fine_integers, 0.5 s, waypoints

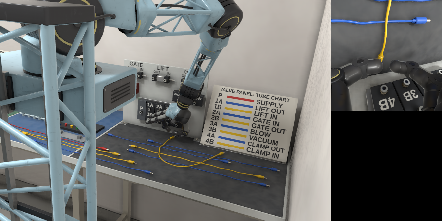R 855 21 896, 21 34 -92, -3 94 34, 11, tips 0 -19 158, 30 121 161, 0 15 160, -30 120 161. Camera -487 -442 1528, 88 33 -34, 37 -93 6
85496,2095,89618,163,28797,5092,1071,0,-1879,15776,3034,12054,16078,0,1522,15953,-3034,12007,16119

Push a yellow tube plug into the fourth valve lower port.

85741,2942,85488,-1399,28635,1706,2159,0,-2379,15776,3034,12561,15581,0,2063,16020,-3034,12513,15697
